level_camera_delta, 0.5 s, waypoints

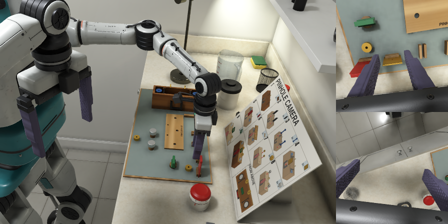R -187 457 510, 0 100 0, 50 0 86, 128. L 153 733 766, 0 100 0, 5 0 100, 50. Base. Camera 789, 5 60 80, 100 -8 0

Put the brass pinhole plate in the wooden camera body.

R500500500 L500500500500500500490 B500500500
